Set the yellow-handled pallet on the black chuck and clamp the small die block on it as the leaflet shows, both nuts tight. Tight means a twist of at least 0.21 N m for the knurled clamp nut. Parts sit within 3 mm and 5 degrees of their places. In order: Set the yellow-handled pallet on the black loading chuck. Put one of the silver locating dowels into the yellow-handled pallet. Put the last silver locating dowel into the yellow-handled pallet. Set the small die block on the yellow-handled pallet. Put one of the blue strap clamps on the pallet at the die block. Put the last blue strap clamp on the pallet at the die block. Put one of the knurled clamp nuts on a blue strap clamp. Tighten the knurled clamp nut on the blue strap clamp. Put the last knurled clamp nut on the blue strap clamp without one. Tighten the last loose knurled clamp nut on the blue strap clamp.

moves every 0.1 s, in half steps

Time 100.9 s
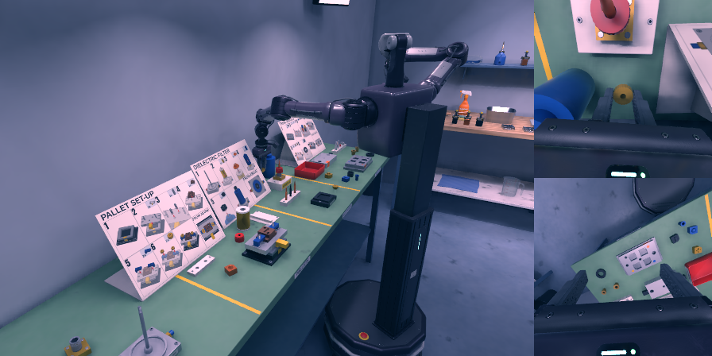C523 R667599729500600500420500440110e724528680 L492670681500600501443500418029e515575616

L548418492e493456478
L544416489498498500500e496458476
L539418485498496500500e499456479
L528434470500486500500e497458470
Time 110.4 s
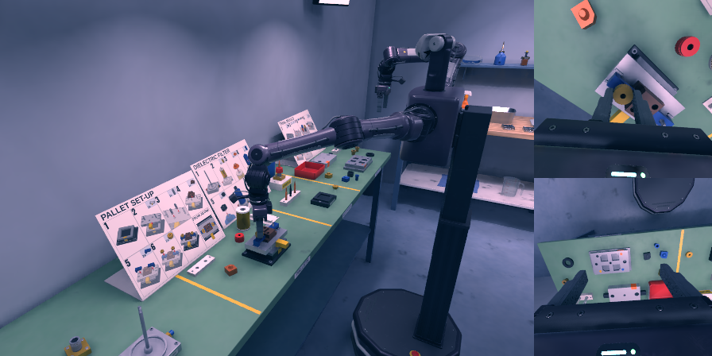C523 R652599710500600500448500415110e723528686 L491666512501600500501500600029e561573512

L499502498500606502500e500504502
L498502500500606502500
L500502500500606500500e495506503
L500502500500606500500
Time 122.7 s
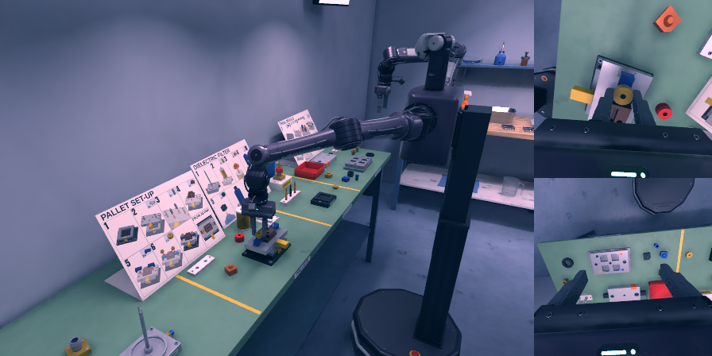C523 R652599710500600500448500415110e723528686 L490667512500600500408500539028e562574511

L500498498500612502500e499500506
L500498498500612502500
L500498498500612502500e499502504
L500498498500612502500
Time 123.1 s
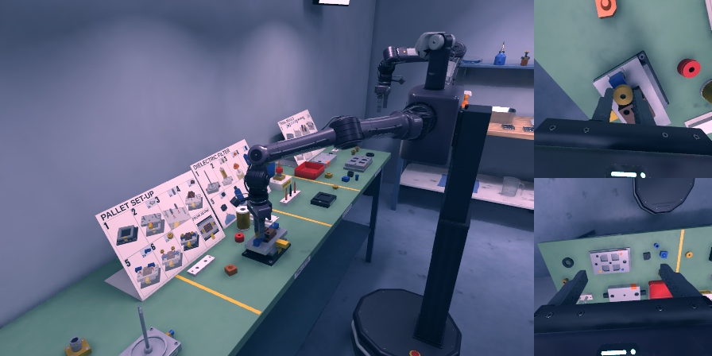C523 R652599710500600500448500415110e723528686 L491667512500600500470500596028e561574512

L500498498500612502500e501502504
Re494504499 L500498500500610500500
L500498500500610500500
L500498500501612502500e501502502
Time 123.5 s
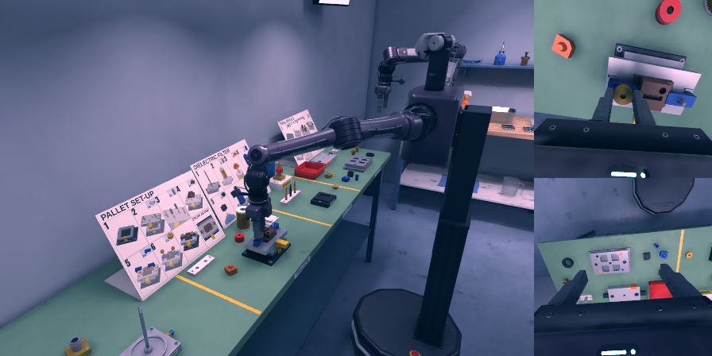C523 R652599710500600500448500415110e723528686 L491667512501600500553500585028e561574512

L500498500501612502500
L500498500500608500500
L500498500500592500500
L502498500500572500514
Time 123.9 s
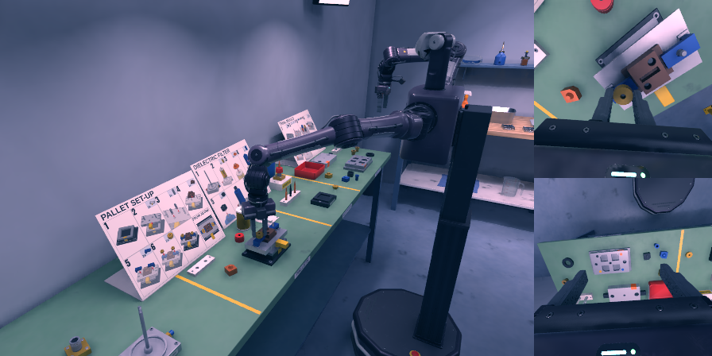C523 R652599710500600500448500415110e723528686 L490667512500600500598500521028e561572512

L502498500500540500508
L502498500500512500500
hold
hold
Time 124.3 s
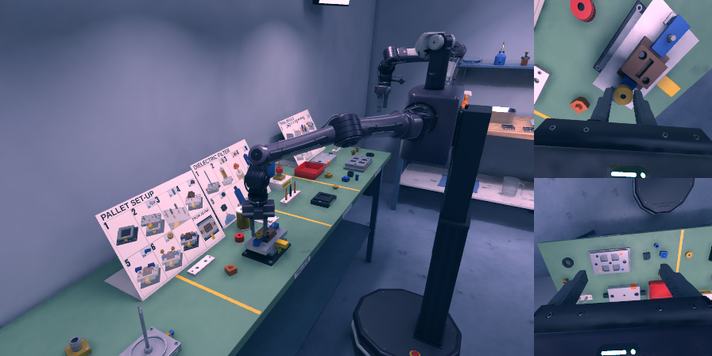C523 R652599710500600500448500415110e723528686 L490667512500600500600500503037e561572512

L504500501500500500500
L504498501500496500500
L504496499500470500500
L504496499500442500500
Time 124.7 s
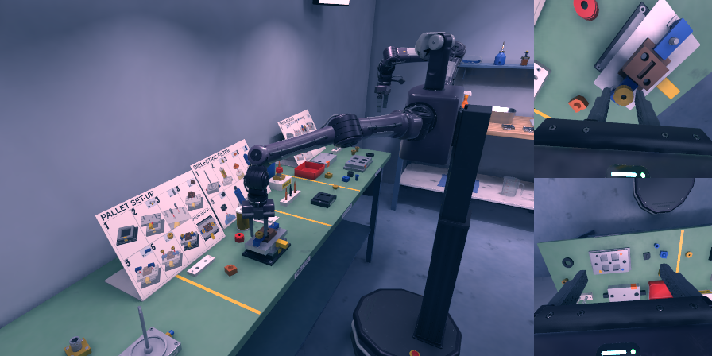C523 R652599710500600500448500415110e723528686 L490667512501600500599499513036e561572512

L504498501500416502500
L504500501500396500500
L502498500500390500500
L502498500500388500500
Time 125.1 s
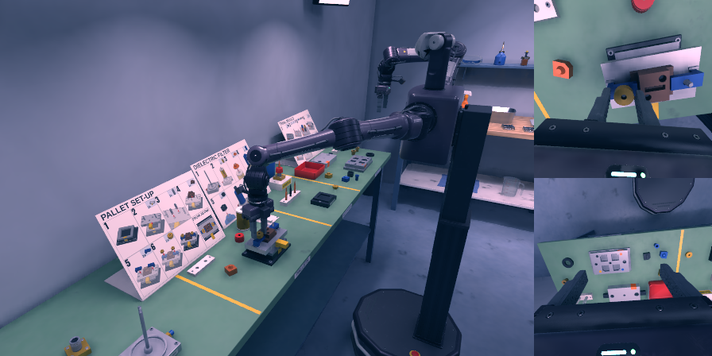C523 R652599710500600500448500415110e723528686 L490667512500600500565500576036e561575512

L504498499500388500500
L504498499500388500500
L504496501500390500500
L504496501500390500500
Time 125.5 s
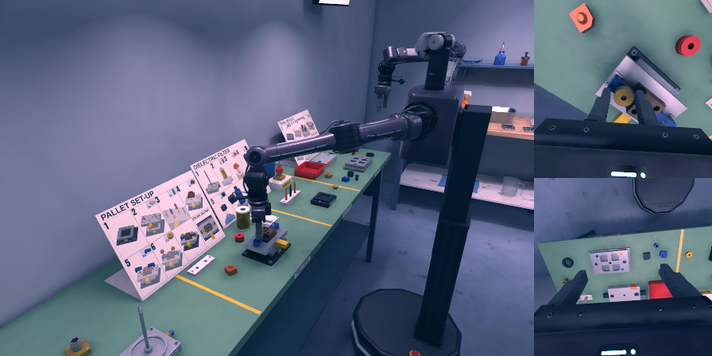C523 R652599710500600500448500415110e723528686 L490667512501600500484500599036e561578512

L504498501500388502500
L504498501500388500500
L504498501500390500500
L504498501500388500500e499504504
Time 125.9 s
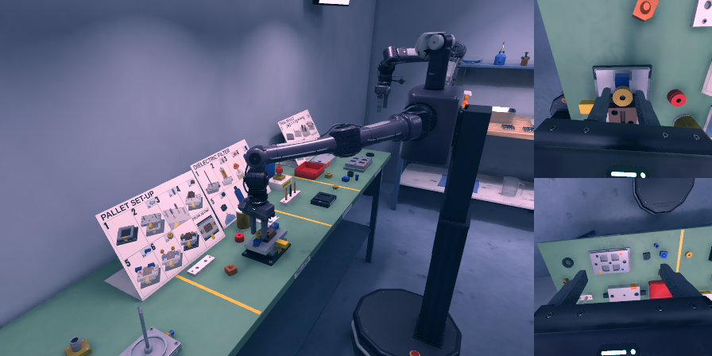C523 R652599710500600500448500415110e723528686 L490667512500600501420500561036e562580511

L504498501500388500500
L504496501500388500500e494502507
L504498501500388500500
L504498501500390500500e498498508
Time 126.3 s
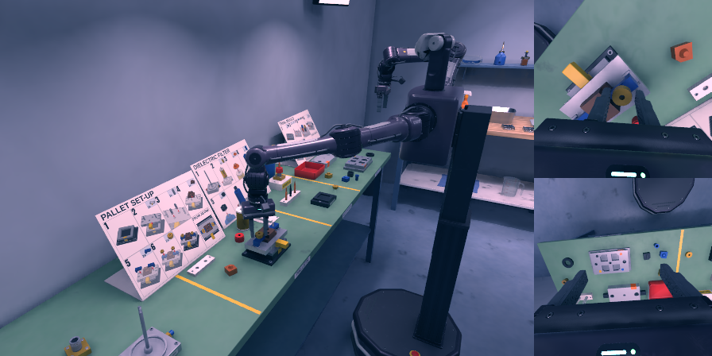C523 R652599710500600500448500415110e723528686 L490667512500600500402500479036e562581511

L504498499500390500500
L504496501500388500500e496498507
L506498501500388500500
L503496503500388500500e498500508
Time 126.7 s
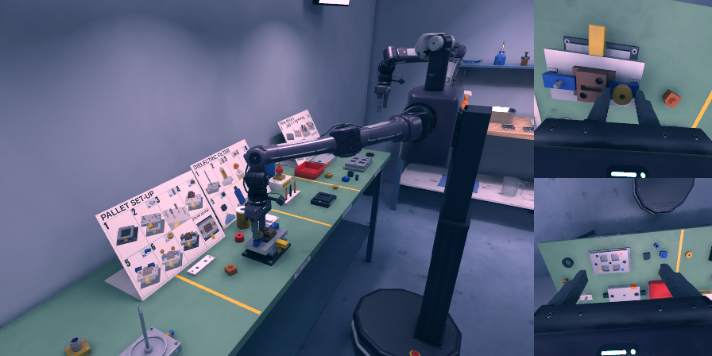C523 R652599710500600500448500415110e723528686 L490667512500600500462500407036e562580511

L504498499500388500500
L502496500500392500500e498500508
Re495496503 L504498499500408500500
L504496501500430502482e501504502
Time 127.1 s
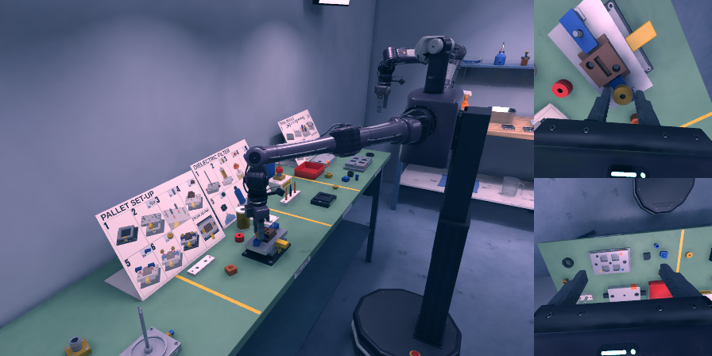C523 R652599710500600500448500415110e723529685 L490667512501600500540500408036e561580512

L504498501501460502500
L507502498
L502498499500498500500
hold
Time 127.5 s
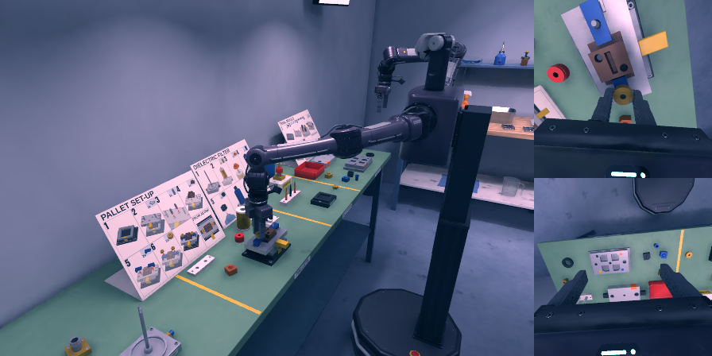C523 R652599710500600500448500415110e723528686 L490667512500600501556500417029e562581511

hold
hold
hold
L504498501500530500500
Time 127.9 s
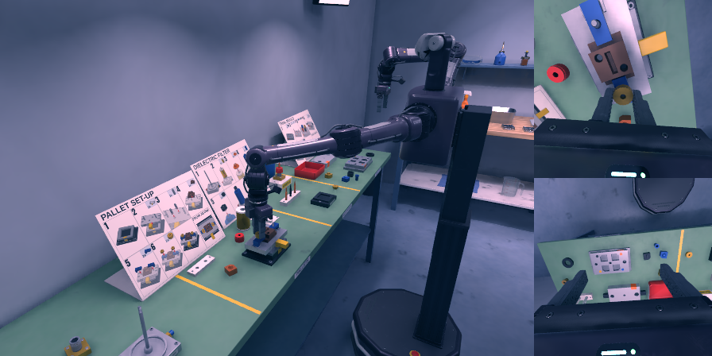C523 R652599710500600500448500415110e723528686 L490667512500600501553501415029e562581511

L504498501500562500500
L504498501500586500500
L504498501500602500500
L504498499500610500500
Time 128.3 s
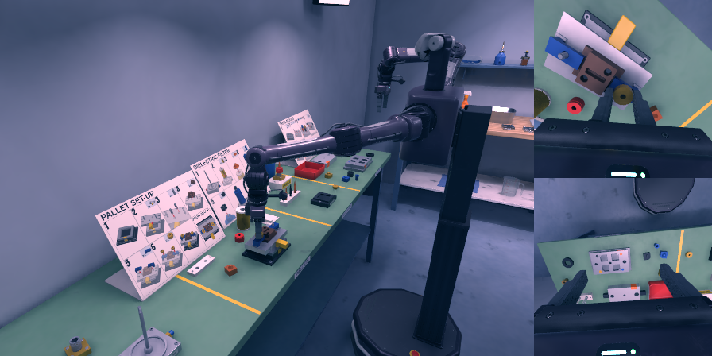C523 R652599710500600500448500415110e723528686 L490667512500600501486501401029e562580511

L504498499500612502500
L502498499500612502500e497484503
L502498499498612500500
L502498499498610500500
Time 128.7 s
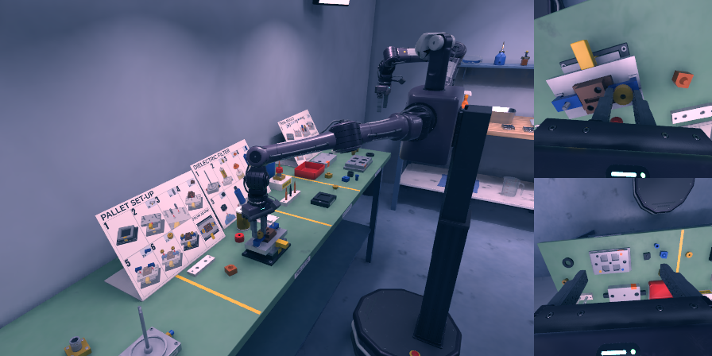C523 R652599710500600500448500415110e723528686 L490667512500600501416501446029e561577512

L502498499500612502500
L502498499500612502500
L502498499500612502500
L502498499500612502500
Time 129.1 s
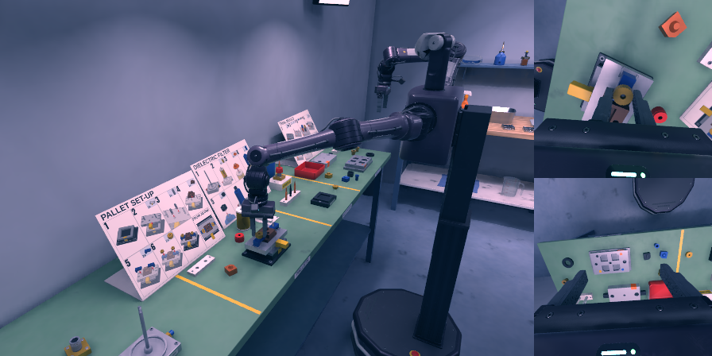C523 R652599710500600500448500415110e723528686 L490667513501600501402500519029e561575512

L500498498500612502500
L500498498500612502500e499502506
L500498498500612502500
L500498498500612502500e500506502
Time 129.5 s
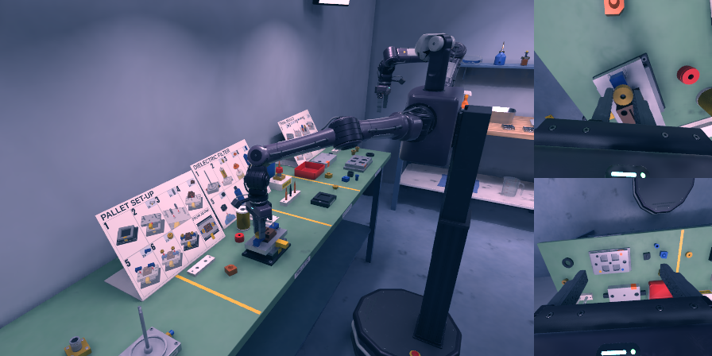C523 R652599710500600500448500415110e723528686 L490667512501600500461500592029e561574512

L500498498500610502500
L500498498501610502500
L500498500501612502500e500502502
L500498500500612500500
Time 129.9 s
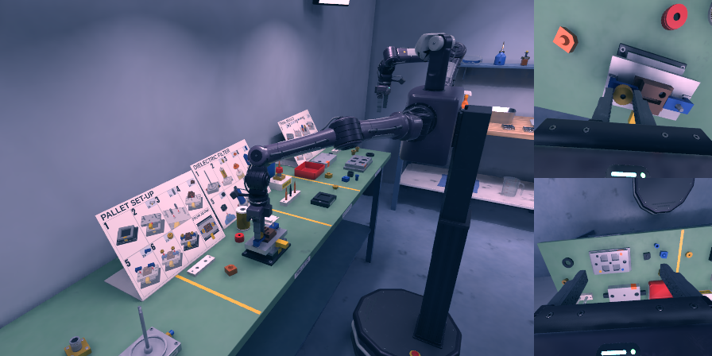C523 R652599710500600500448500415110e723528686 L490667512500600500544500590029e561574512

L500498500500612500500e494504507
L500498500502612500500
L500498500502608500500e497502503
L502498500502592500500
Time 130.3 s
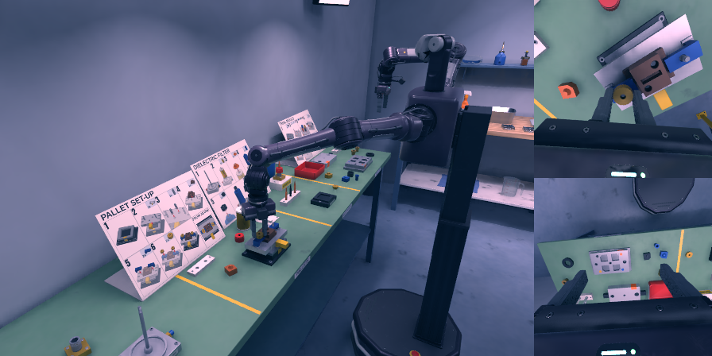C523 R652599710500600500448500415110e723529686 L490667512500600500596500528029e561574512

L502498500500572500515
L502498500500540500508
L502498500502512500500
hold
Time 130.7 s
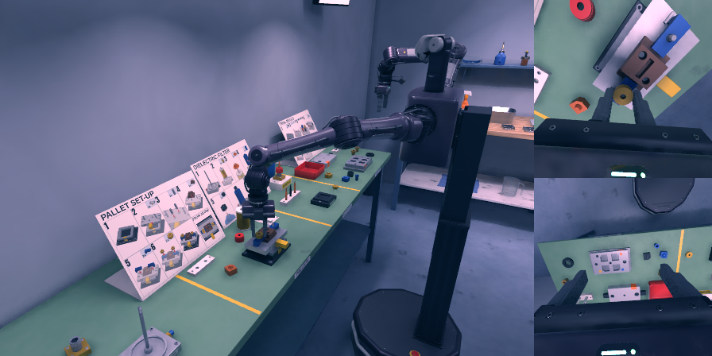C523 R652599710500600500448500415110e723529686 L490667512500600500600500503029e562573512

hold
hold
L504498501500494500500
L504498501500472500500
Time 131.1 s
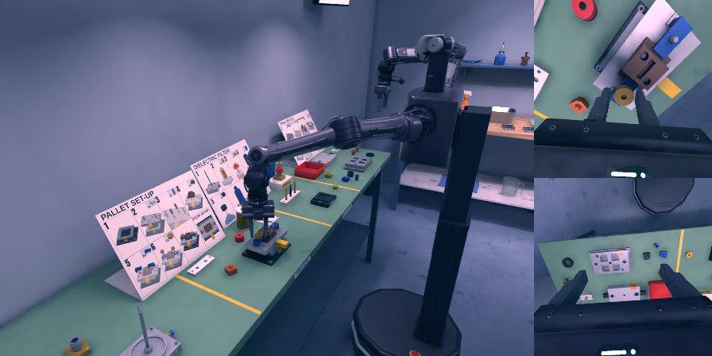C523 R652599710500600500448500415110e723529686 L490668512500600501600500508037e561573512

L504498501500444500500
L504498499500416500500
L504496499500396500500
L504498501500390500500
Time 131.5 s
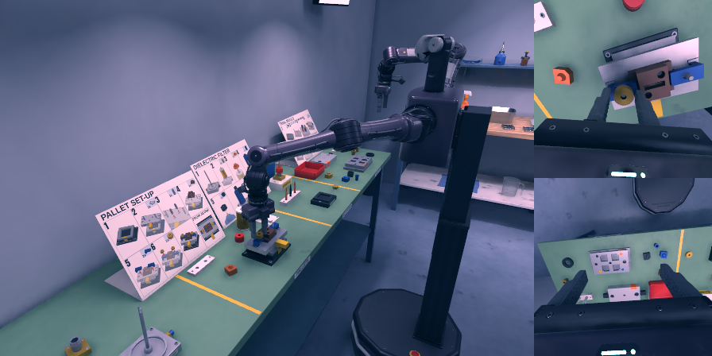C523 R652599710500600500448500415110e723529686 L490667512500600501572499569037e562575511

L504498501500390500500
L504498501500388500500
L504498501500388500500
L502498500500388500500
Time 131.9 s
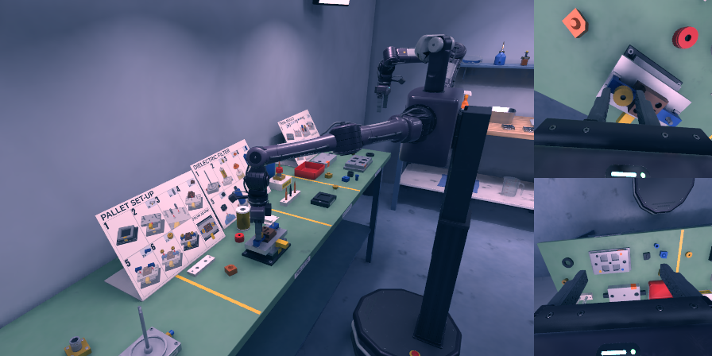C523 R652599710500600500448500415110e723529686 L490668512500600501494499600037e562578511

L502498499500388500500
L504496501500388500500
L504496501500390500500
L504498501500390500500e496502509
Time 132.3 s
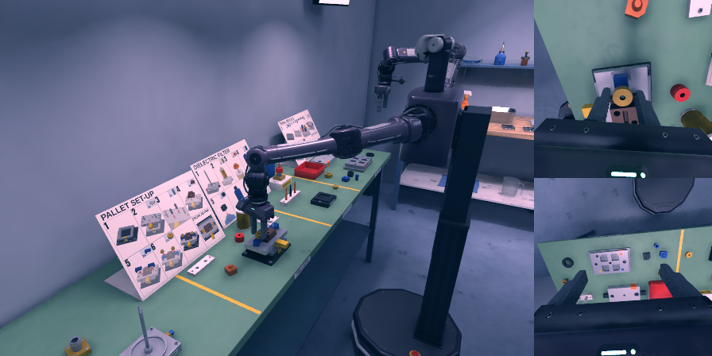C523 R652599710500600500448500415110e723529686 L490667512500600501421500561037e562581511

L504498501500388500500
L504498501500388500500e498498508
L506500500500388500500
L504496501500388500500e494500507
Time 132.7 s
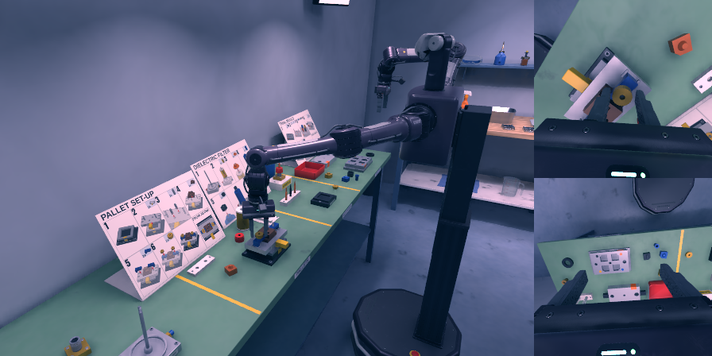C523 R652599710500600500448500415110e723528686 L490668512500600500402500479037e562581511

L504498499500388500500
L502496500500388500500e493498511
L504498499500388500500
L503496503500390500500e498500508
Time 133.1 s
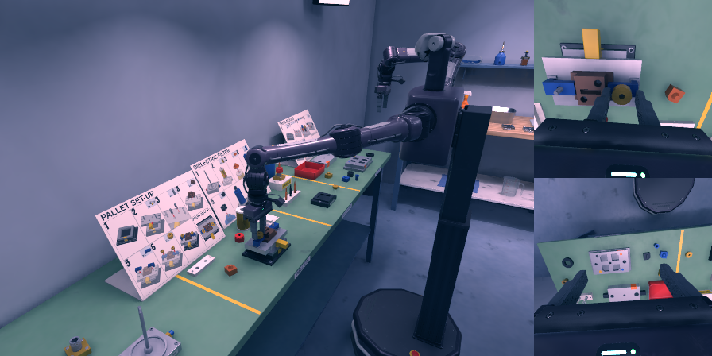C523 R652599710500600500448500415110e723528686 L490668512500600500452500412037e562581511

L506498501500388500500
L504496501502388500500e495500505
L504498499502392500500
L504498501500408500500
